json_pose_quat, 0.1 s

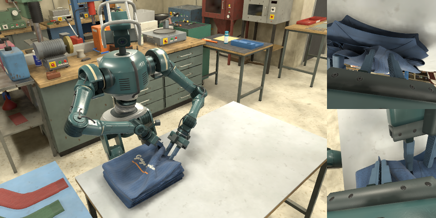R 329 3 882, 1 62 -79, 100 0 1, 3. L 416 -4 860, 0 -70 -71, 100 0 0, 33. Base. Camera 1274 -654 1724, -71 52 -48, 61 79 -4
{"right": {"position": [0.329, 0.003, 0.882], "rotation": [0.227, -0.668, -0.669, -0.235], "gripper": 0.003}, "left": {"position": [0.416, -0.004, 0.860], "rotation": [0.268, 0.654, 0.655, -0.266], "gripper": 0.033}, "base": [0.000, 0.000, 0.000]}

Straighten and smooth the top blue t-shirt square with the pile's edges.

{"right": {"gripper": 0.000}, "left": {"position": [0.416, -0.004, 0.856]}}
